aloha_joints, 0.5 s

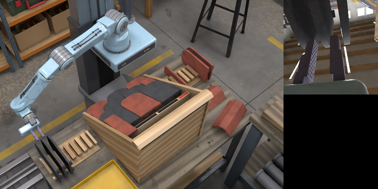R joints 77 78 -19 55 -49 -103 82, 303 -671 97, 97 -2 -26, 2 100 0, 21. Torso joints 504. Base. Camera 1315 -921 1723, -44 40 -81, 65 76 2
[1.349, 1.367, -0.327, 0.966, -0.858, -1.792, 1.423, 0.29, 0.504, 0.000, 0.000, 0.000]

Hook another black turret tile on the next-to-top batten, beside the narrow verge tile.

[1.277, 1.432, -0.322, 0.859, -0.846, -1.681, 1.432, 0.29, 0.504, 0.000, 0.000, 0.000]
